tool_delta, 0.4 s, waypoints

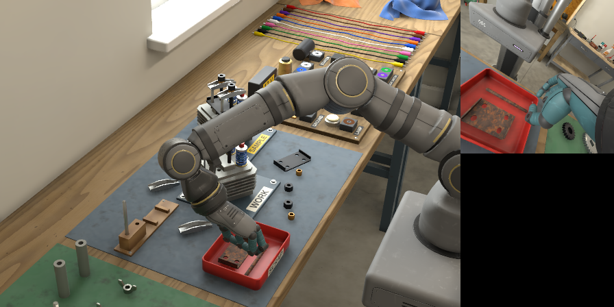R 38 819 925, 9 98 18, 83 2 -56, 10, tips 15 24 91, 15 55 91, 5 37 61. Base. Camera 887, 1 55 83, 100 -2 0

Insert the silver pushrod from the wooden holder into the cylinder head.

R495445460498495585501t500500500i500500500m500500501 B500500500
